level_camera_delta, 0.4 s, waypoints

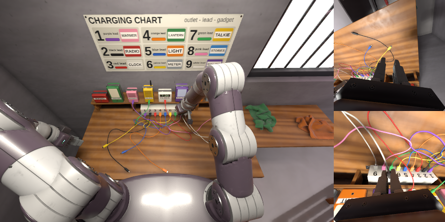R 87 673 509, -13 93 33, -94 -1 -34, 12. L -417 594 283, 19 95 25, -87 5 49, 24. Base. Head 0 52. Camera 1621, 0 79 61, 100 0 0

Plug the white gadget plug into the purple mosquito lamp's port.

R506486533500531499488 L499500501500500500499 B500500500
